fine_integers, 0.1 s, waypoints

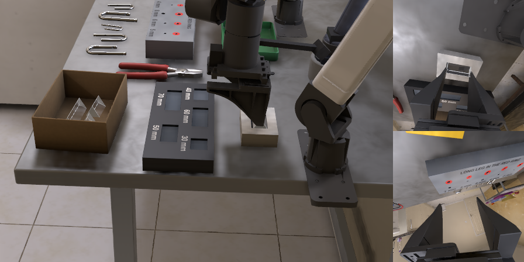R 299 -319 112, 68 26 -69, -20 97 16, 75. L 164 216 41, 4 1 -100, 0 100 1, 49. Camera 259 1107 564, 1 -84 -54, -100 -3 3
29896,-31932,11172,-1626,23457,2911,7500,16406,21613,4135,-49,30990,136,4895

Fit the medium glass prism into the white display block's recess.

29895,-31928,11170,-1628,23457,2911,7500,16407,21614,4128,-50,30989,136,6194
